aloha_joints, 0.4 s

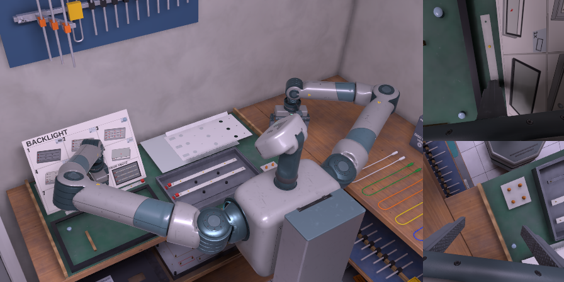R joints 114 69 -112 120 -82 86 -101, 489 -394 128, 0 0 -100, 49 87 0, 128. L joints 103 49 -121 86 -80 70 125, 657 398 25, 0 0 -100, 100 3 0, 0. Torso joints 646. Base. Camera -651 701 1393, 65 -41 -64, -51 -86 2
[1.803, 0.856, -2.112, 1.506, -1.390, 1.217, 2.181, 0.00, 1.989, 1.202, -1.950, 2.097, -1.438, 1.508, -1.766, 1.00, 0.646, 0.000, 0.000, 0.000]

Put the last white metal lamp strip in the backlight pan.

[1.807, 0.873, -2.117, 1.543, -1.403, 1.212, 2.204, 0.00, 1.989, 1.202, -1.950, 2.097, -1.438, 1.509, -1.766, 1.00, 0.646, 0.000, 0.000, 0.000]
